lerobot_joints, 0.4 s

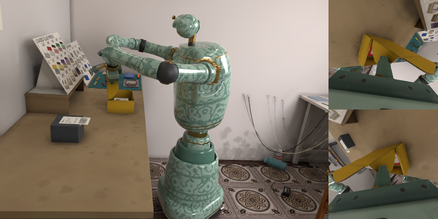R joints 110 58 -88 103 -80 79 -145, 519 -176 182, 6 64 -76, -25 -73 -63, 0. L joints 109 37 -88 89 -79 81 -151, 545 66 178, -8 -63 -77, 9 -78 63, 0. Torso joints 238. Base. Camera 681 1431 528, -28 -90 -33, -96 27 9
{"right_j1.pos": 109.8, "right_j2.pos": 58.1, "right_j3.pos": -87.8, "right_j4.pos": 102.7, "right_j5.pos": -80.0, "right_j6.pos": 79.1, "right_j7.pos": -145.3, "right_grip.pos": 0, "left_j1.pos": 108.8, "left_j2.pos": 36.8, "left_j3.pos": -88.0, "left_j4.pos": 88.7, "left_j5.pos": -79.3, "left_j6.pos": 80.8, "left_j7.pos": -151.4, "left_grip.pos": 0, "t1.pos": 238.0, "forward.pos": 0.0, "left.pos": 0.0, "turn_left.pos": 0.0}

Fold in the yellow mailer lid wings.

{"right_j1.pos": 109.5, "right_j2.pos": 55.9, "right_j3.pos": -87.7, "right_j4.pos": 100.7, "right_j5.pos": -80.3, "right_j6.pos": 78.7, "right_j7.pos": -145.0, "right_grip.pos": 0, "left_j1.pos": 108.6, "left_j2.pos": 34.5, "left_j3.pos": -88.0, "left_j4.pos": 86.4, "left_j5.pos": -79.4, "left_j6.pos": 80.6, "left_j7.pos": -151.3, "left_grip.pos": 0, "t1.pos": 237.8, "forward.pos": 0.0, "left.pos": 0.1, "turn_left.pos": 0.0}
